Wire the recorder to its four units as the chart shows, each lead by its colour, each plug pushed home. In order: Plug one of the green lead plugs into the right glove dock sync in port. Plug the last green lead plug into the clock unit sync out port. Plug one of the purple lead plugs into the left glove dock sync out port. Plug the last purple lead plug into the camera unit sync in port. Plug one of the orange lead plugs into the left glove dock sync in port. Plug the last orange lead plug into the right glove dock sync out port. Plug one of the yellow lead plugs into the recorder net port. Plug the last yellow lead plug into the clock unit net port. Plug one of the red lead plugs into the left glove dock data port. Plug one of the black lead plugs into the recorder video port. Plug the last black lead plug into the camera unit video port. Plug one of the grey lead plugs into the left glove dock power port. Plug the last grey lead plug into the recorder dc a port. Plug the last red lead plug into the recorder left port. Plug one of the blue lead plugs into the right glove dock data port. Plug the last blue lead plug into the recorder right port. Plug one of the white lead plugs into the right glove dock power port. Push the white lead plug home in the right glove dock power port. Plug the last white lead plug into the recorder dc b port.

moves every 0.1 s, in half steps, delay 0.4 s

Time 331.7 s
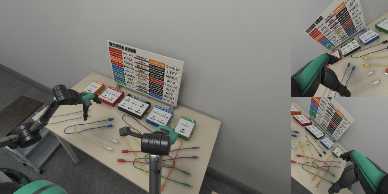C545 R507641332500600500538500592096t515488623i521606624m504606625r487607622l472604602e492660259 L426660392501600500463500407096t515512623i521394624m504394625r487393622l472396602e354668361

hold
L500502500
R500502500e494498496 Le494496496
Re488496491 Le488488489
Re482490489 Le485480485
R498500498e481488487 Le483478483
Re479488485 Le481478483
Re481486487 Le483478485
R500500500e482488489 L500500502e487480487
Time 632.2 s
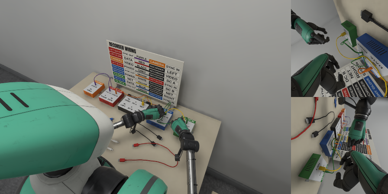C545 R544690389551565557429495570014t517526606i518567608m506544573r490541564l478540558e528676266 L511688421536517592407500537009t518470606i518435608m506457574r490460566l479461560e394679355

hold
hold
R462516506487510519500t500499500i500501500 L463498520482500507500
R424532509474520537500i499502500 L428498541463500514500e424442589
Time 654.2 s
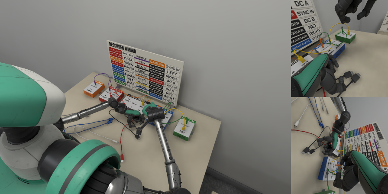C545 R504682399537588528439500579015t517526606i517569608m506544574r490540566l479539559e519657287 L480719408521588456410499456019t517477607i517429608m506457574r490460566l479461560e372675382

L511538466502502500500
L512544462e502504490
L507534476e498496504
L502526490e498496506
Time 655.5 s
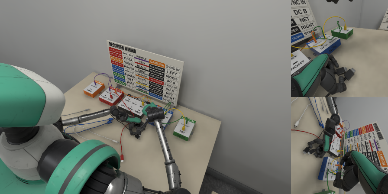C545 R504682399537588528439500579015t517526606i517569608m506544574r490540566l479539559e519657287 L481729402521588457410500456019t518477606i517429608m506457574r490460566l479461560e372676380

L500502500500500500500i500505500
L500502500i500505500
Lt499498500i500505500
Lt499496500i501505500
Lt499495501i500500499
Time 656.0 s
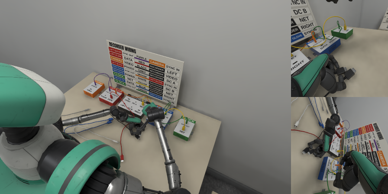C545 R504682399537588528439500579015t517526606i517569608m506544574r490540566l479539559e519657287 L481729401521588457410500456012t518473606i518434608m506457574r490460566l479461560e372676380

Lt499498500i500503499m500500499
Lt500495498i501506497m500500497r500500498l500500498
Lt500493497i502509497r500500497
Lt500493497m500500497l501500497
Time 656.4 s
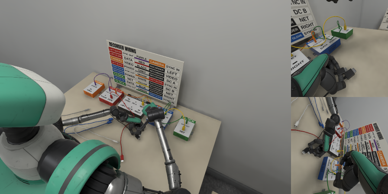C545 R504682399537588528439500579015t517526606i517569608m506544574r490540566l479539559e519657287 L481729401521588457410500456008t518471606i518439608m506457574r490460566l479461560e372676380

L500496500m500500497r500500497
L500490498t499493497i501509496m500500497r500500497l501500497
L500480498t499493497m500500497
L500472500m500500497r500500497l500500498
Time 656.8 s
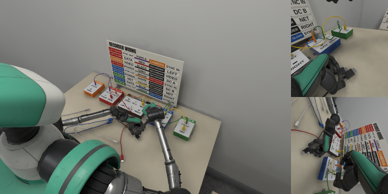C545 R504682399537588528439500579015t517526606i517569608m506544574r490540566l479539559e519657287 L481729401521588457410500456007t519470606i518439608m506457572r490460564l479461558e372676380

L500468502m500500497l500500498
L500468500t500493496m500500497r500499497l500500498
L500478500
Lm500499498l500499498
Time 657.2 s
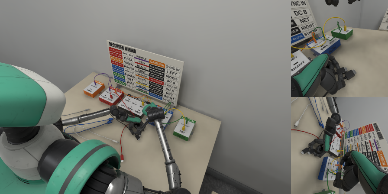C545 R504682399537588528439500579015t517526606i517569608m506544574r490540566l479539559e519657287 L481727401521588457410500456007t518469607i518439609m506457569r490460561l480461555e372676381

hold
Lm500499498r499499499
R504500498 L500492500502502500500t500491496i502511494l500499500
R527500485 L496458504512510507500t501486493i503516491m500499500r499498499
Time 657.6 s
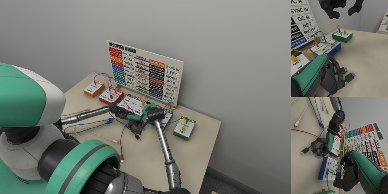C545 R504682399537588528439500579015t517526606i517569608m506544574r490540566l479539559e519657287 L481721401521588457410500456006t518469607i518439609m506456565r491459558l479461553e371675382

R549500472 L490422508526518511500t501483491i504519489l500499500
R555500470 L485398511537526516500
R545500474 L481392513543530516500t501482490m500500499r500499499
R525500485 L479390517545534514500i504519488
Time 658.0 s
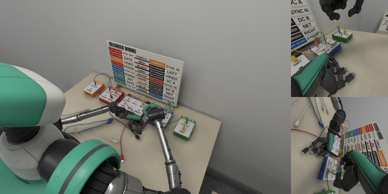C545 R505682398537588528439500579015t517526606i517569608m506544574r490540566l479539559e519657287 L481720401520588457410500457007t518469607i518439609m506455563r490459557l479459552e371675382

L475394519548536512500
R500500500 L475398521550536510500
L473400521552536508500
L473402521552536504500
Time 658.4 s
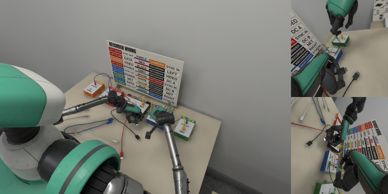C545 R515682393537588529439500579015t517526606i517569608m506544574r490540566l479539559e522652280 L478700405506598480403501474007t518469607i518439609m506455563r490457556l478459551e370669390

L475402517552536500500
L475404517552534496500
L477404517552532492500
L479406515552530490500
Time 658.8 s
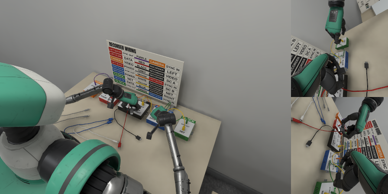C545 R515682393537588529439500579015t517526606i517569608m506544574r490540566l479539559e522651279 L472680410500599515400500499007t518469607i518439609m506455562r490457556l478459551e370660400

L481406511555528488500
L484406509555524484500
L488406507555522480500
L490408506555518478500
